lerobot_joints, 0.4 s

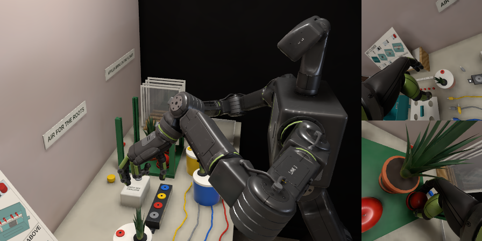R joints 44 42 -49 94 25 -96 68, 517 -323 59, -19 -8 -98, 78 -62 -10, 48, tips 15 14 124, 24 77 125, 6 78 125, -10 42 57, -21 40 52. L joints 112 70 -90 124 -107 92 -109, 436 306 328, -1 0 -100, -94 -34 1, 73, tips 15 -3 124, 24 -91 125, 6 -91 125, -10 -40 66, -22 -40 59. Torso joints 472. Base. Camera 222 964 835, 16 -88 -44, -98 -19 2
{"right_j1.pos": 43.6, "right_j2.pos": 42.0, "right_j3.pos": -49.4, "right_j4.pos": 93.7, "right_j5.pos": 24.9, "right_j6.pos": -96.2, "right_j7.pos": 68.5, "right_grip.pos": 50, "right_thumb_x.pos": 15.3, "right_thumb_y.pos": 14.0, "right_thumb_z.pos": 124.4, "right_index_x.pos": 23.6, "right_index_y.pos": 77.0, "right_index_z.pos": 125.4, "right_middle_x.pos": 6.3, "right_middle_y.pos": 77.6, "right_middle_z.pos": 125.3, "right_ring_x.pos": -9.9, "right_ring_y.pos": 41.8, "right_ring_z.pos": 56.8, "right_little_x.pos": -21.4, "right_little_y.pos": 40.2, "right_little_z.pos": 52.0, "left_j1.pos": 111.8, "left_j2.pos": 69.9, "left_j3.pos": -90.2, "left_j4.pos": 124.3, "left_j5.pos": -107.5, "left_j6.pos": 92.3, "left_j7.pos": -108.6, "left_grip.pos": 76, "left_thumb_x.pos": 15.1, "left_thumb_y.pos": -3.1, "left_thumb_z.pos": 124.2, "left_index_x.pos": 23.7, "left_index_y.pos": -90.6, "left_index_z.pos": 125.3, "left_middle_x.pos": 6.1, "left_middle_y.pos": -90.7, "left_middle_z.pos": 125.3, "left_ring_x.pos": -10.0, "left_ring_y.pos": -40.2, "left_ring_z.pos": 66.3, "left_little_x.pos": -21.7, "left_little_y.pos": -39.6, "left_little_z.pos": 59.1, "t1.pos": 471.9, "forward.pos": 0.0, "left.pos": 0.0, "turn_left.pos": 0.0}

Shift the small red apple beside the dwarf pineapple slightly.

{"right_j1.pos": 43.4, "right_j2.pos": 41.8, "right_j3.pos": -49.5, "right_j4.pos": 93.5, "right_j5.pos": 24.6, "right_j6.pos": -95.9, "right_j7.pos": 68.6, "right_grip.pos": 35, "right_thumb_x.pos": 15.3, "right_thumb_y.pos": 18.5, "right_thumb_z.pos": 123.9, "right_index_x.pos": 23.6, "right_index_y.pos": 74.9, "right_index_z.pos": 125.3, "right_middle_x.pos": 6.3, "right_middle_y.pos": 75.0, "right_middle_z.pos": 124.7, "right_ring_x.pos": -10.5, "right_ring_y.pos": 42.2, "right_ring_z.pos": 55.8, "right_little_x.pos": -21.3, "right_little_y.pos": 40.8, "right_little_z.pos": 51.5, "left_j1.pos": 111.8, "left_j2.pos": 69.9, "left_j3.pos": -90.2, "left_j4.pos": 124.4, "left_j5.pos": -107.5, "left_j6.pos": 92.3, "left_j7.pos": -108.6, "left_grip.pos": 76, "left_thumb_x.pos": 15.2, "left_thumb_y.pos": -3.2, "left_thumb_z.pos": 124.2, "left_index_x.pos": 23.6, "left_index_y.pos": -90.7, "left_index_z.pos": 125.3, "left_middle_x.pos": 6.1, "left_middle_y.pos": -90.8, "left_middle_z.pos": 125.3, "left_ring_x.pos": -10.0, "left_ring_y.pos": -40.2, "left_ring_z.pos": 65.6, "left_little_x.pos": -21.6, "left_little_y.pos": -39.7, "left_little_z.pos": 58.9, "t1.pos": 471.9, "forward.pos": 0.0, "left.pos": 0.0, "turn_left.pos": 0.0}
